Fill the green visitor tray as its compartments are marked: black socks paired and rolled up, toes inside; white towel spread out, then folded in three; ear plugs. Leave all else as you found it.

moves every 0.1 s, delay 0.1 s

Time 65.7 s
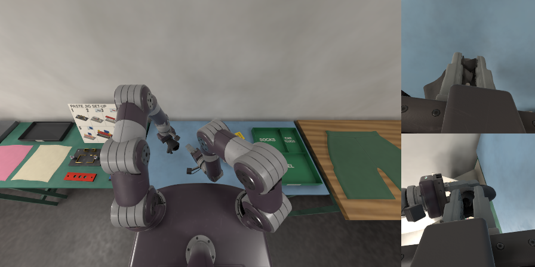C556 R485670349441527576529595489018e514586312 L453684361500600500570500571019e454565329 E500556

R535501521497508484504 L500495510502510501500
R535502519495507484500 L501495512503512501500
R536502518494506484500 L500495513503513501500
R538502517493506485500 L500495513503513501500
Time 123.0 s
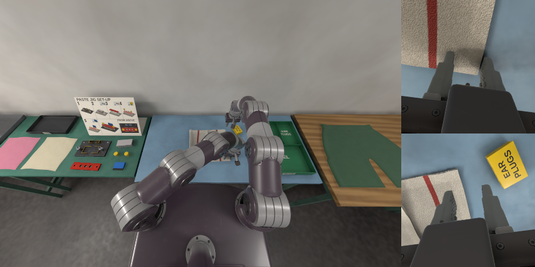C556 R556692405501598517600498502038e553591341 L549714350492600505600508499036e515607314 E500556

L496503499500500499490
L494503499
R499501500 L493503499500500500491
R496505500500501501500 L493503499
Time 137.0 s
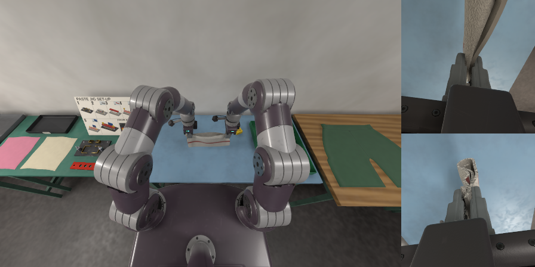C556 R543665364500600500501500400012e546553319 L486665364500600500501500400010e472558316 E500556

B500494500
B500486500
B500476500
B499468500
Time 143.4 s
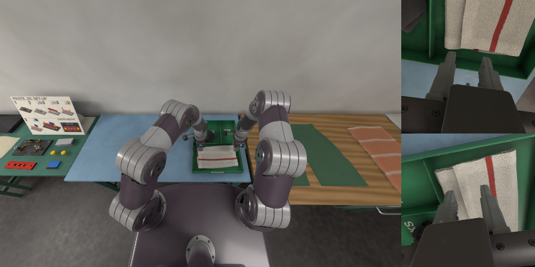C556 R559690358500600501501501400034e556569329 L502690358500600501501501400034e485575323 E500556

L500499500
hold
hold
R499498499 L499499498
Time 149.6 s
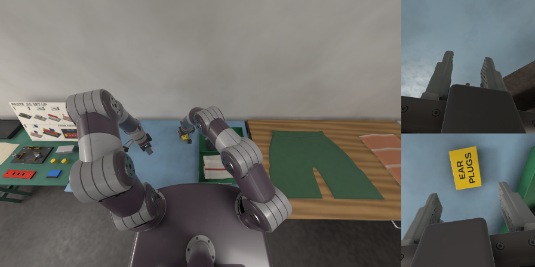C556 R477693386486594531591500540080e511587328 L425675344500600500564500423040e438557311 E500556

L502499499
hold
hold
R496514512497500498496
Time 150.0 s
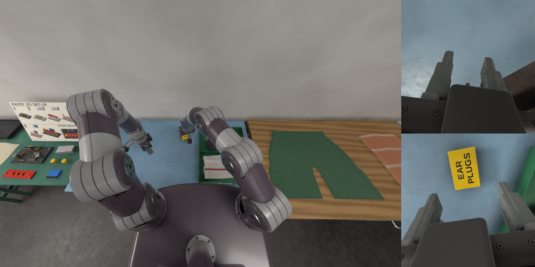C556 R477693386486594531592500540080e511587328 L426675344500600500564500423040e438557311 E500556

R491529522494500497500
R493532519
R496528512498500500500
R498525506
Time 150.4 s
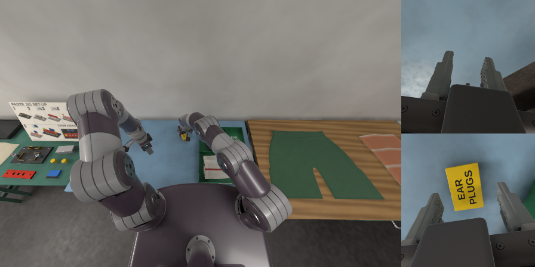C556 R474704393489596525592500540076e509603331 L426675344500600500564500423040e439557311 E500556

R499522503
R500513501
hold
R501499500
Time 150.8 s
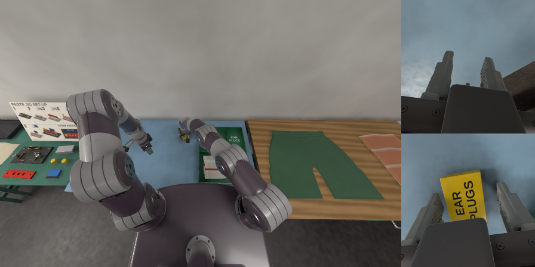C556 R473712395489596525592500540076e510617332 L426675344500600500564500423040e438557311 E500556

hold
R501499499501501500497
hold
R501499499500500500500
R501499499500499500497
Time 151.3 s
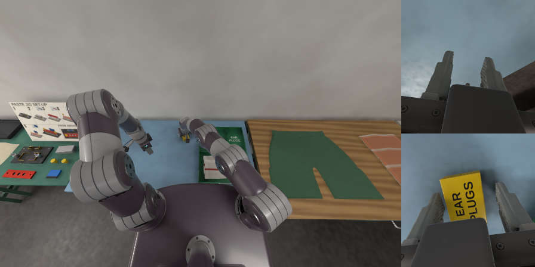C556 R473712395489596526592500539073e509616332 L426675344500600500564500423040e438557311 E500556

hold
R501498499500500500497
hold
R501499499500500500497
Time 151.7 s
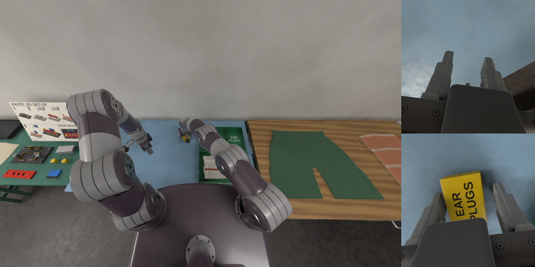C556 R473712395489596525592500540067e510617332 L426675344500600500564500423040e438557311 E500556

hold
R501499499500500500497
hold
R501499499500500500497
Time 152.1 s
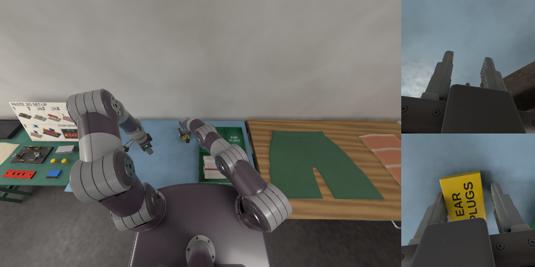C556 R473712395489596525592500540061e510617332 L426675344500600500564500423040e438557311 E500556

hold
R501498499500500501497
hold
R501499499500500500497
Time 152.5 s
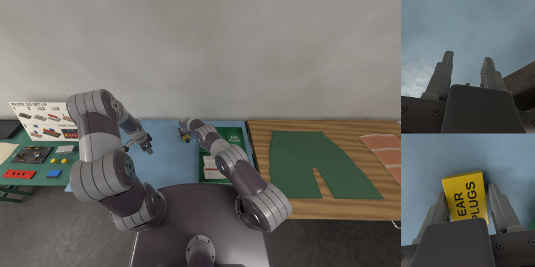C556 R473712395489596525592500540055e510617332 L426675344500600500564500423040e439557311 E500556

hold
R501499498501500500497
hold
R501498499500500500497
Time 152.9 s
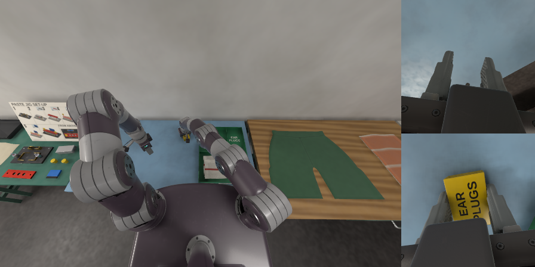C556 R473712395489596525592500540049e510616332 L426675344500600500564500423040e438557311 E500556

R501499499
hold
hold
hold
R501476499
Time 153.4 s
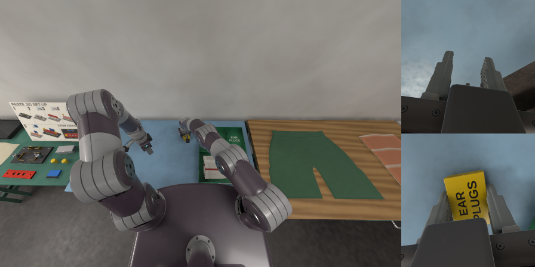C556 R473712395489596525592500540048e509617332 L426675344500600500564500423040e438557311 E500556

R502453499
R505448498
R512456496
R525469495499503500500
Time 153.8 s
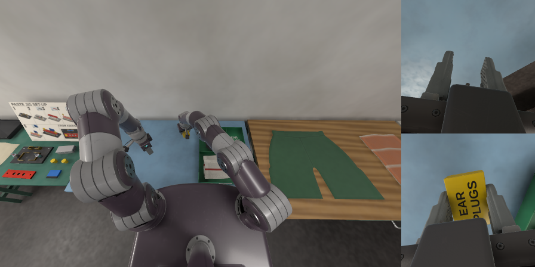C556 R474699395489596526592500540048e510600331 L426675344500600500564500423040e439557311 E500556

R538481494499506500500
R548491492500507500500
R553496491500507500500
R555499491499507499500
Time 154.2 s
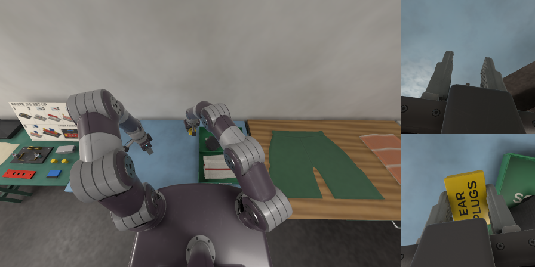C556 R489688393490596526594500534048e518585331 L426675344500600500564500423040e438557311 E500556

R555499491500507499500
R555499491500507499500
R556499491499507500500
R555499491500507500500
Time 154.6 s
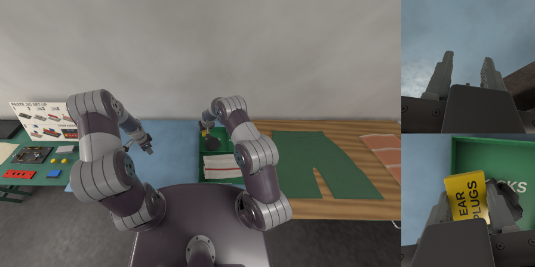C556 R512688390493596527597500524048e530577332 L426675344500600500564500423040e438557311 E500556

R555499491500507499500
R555499491500507499500
R554500492500507500500
R555500492500507500500
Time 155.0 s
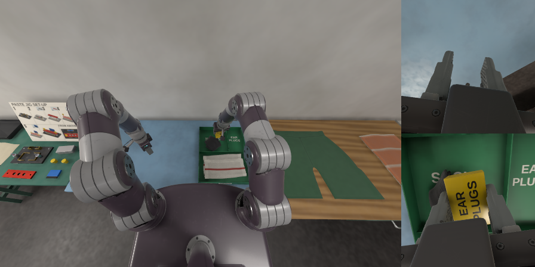C556 R536687386496596528599500513048e543573332 L426675344500600500564500423040e438557311 E500556

R555500492500507499500
R550504493499507499500
R542511497500506500500
R528525504500504500500
